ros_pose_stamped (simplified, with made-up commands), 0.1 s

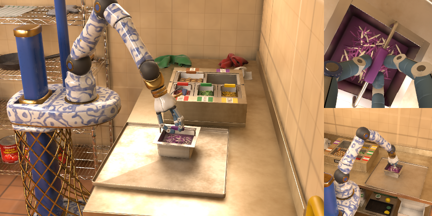R 532 -275 100, 42 -5 -91, -8 -100 1, 20, tips 0 -19 147, 15 9 147, -15 9 146. Base. Camera 677 -1725 814, -13 91 -40, 99 14 -1
pose: {position: {x: 0.5319, y: -0.2750, z: 0.1000}, orientation: {x: 0.976, y: -0.040, z: 0.214, w: 0.015}}
gripper: {position: 0.0196}
thumb: {thumb_x: 0.0000, thumb_y: -0.0186, thumb_z: 0.1470}
index: {index_x: 0.0145, index_y: 0.0093, index_z: 0.1467}
middle: {middle_x: -0.0152, middle_y: 0.0090, middle_z: 0.1464}
base: {forward: 0.0000, left: 0.0000, turn_left: 0.000}

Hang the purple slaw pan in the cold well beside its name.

pose: {position: {x: 0.5320, y: -0.2751, z: 0.1001}, orientation: {x: 0.976, y: -0.040, z: 0.214, w: 0.015}}
gripper: {position: 0.0000}
thumb: {thumb_x: 0.0000, thumb_y: -0.0050, thumb_z: 0.1383}
index: {index_x: -0.0028, index_y: -0.0019, index_z: 0.1340}
middle: {middle_x: 0.0020, middle_y: -0.0012, middle_z: 0.1347}
